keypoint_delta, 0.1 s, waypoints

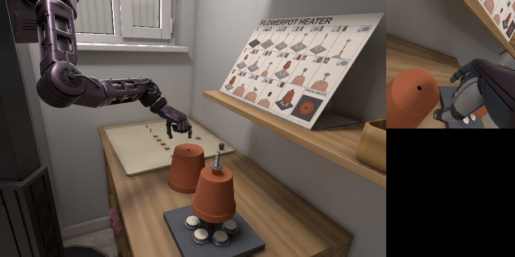R -30 330 766, 17 98 0, 96 -17 -24, 38, tips 12 5 105, 12 74 105, 5 37 62, -9 34 55, -18 33 50. Base. Camera 1319, 2 37 93, 100 -5 0

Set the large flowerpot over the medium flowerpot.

R496509526499500490500500498t500499500i500500500m500500499r500501499l500500500 B500500500
